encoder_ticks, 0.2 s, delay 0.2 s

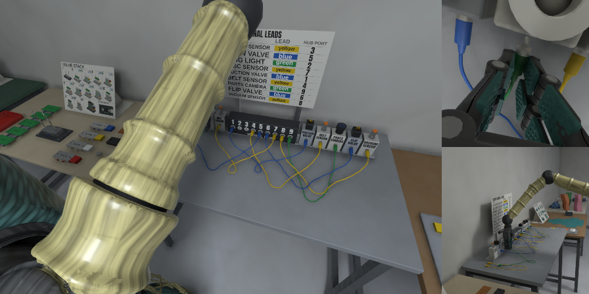R joints 113 5 33 83 -48 -46 47, 822 2 67, 0 0 -100, 2 -100 0, 14. Torso joints 752. Base. Camera 114 -407 722, 64 30 -70, 37 -93 -7
3336,2105,2425,2994,1505,1530,2577,14,752,0,0,2048

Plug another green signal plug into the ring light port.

3328,2103,2428,2972,1510,1520,2565,0,752,0,0,2048
